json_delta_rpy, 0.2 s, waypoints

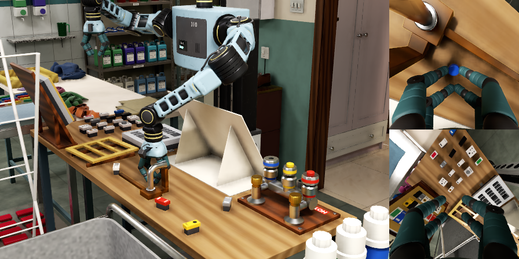R 321 -401 355, 0 0 -100, -71 71 0, 27, tips 19 -22 131, 19 22 131, -19 22 131, -19 -22 131. L 415 203 19, 0 0 -100, 50 -86 0, 15, tips 18 15 130, 19 -16 130, -19 -5 127, -19 7 128. Base. Camera 1207 1537 684, -56 -77 -31, -81 59 -1

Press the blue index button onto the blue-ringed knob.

{"right": {"position": {"x": 0.1, "y": 0.0, "z": 0.0}, "rotation": {"roll": -0.1, "pitch": 0.0, "yaw": 0.0}, "thumb": {"thumb_x": 0.0, "thumb_y": -0.1, "thumb_z": 0.0}, "index": {"index_x": 0.0, "index_y": -0.1, "index_z": 0.1}, "middle": {"middle_x": 0.0, "middle_y": -0.1, "middle_z": 0.1}, "ring": {"ring_x": 0.0, "ring_y": 0.1, "ring_z": 0.1}}, "left": {"position": {"x": 0.3, "y": 0.0, "z": 17.9}, "grip": 0.00, "thumb": {"thumb_x": 0.0, "thumb_y": -9.5, "thumb_z": -3.5}, "index": {"index_x": 0.0, "index_y": 15.4, "index_z": -5.8}, "middle": {"middle_x": 0.0, "middle_y": 6.2, "middle_z": -2.8}, "ring": {"ring_x": 0.0, "ring_y": -6.0, "ring_z": -2.7}}, "base": {"forward": -0.1, "left": -0.1, "turn_left": 0.0}}
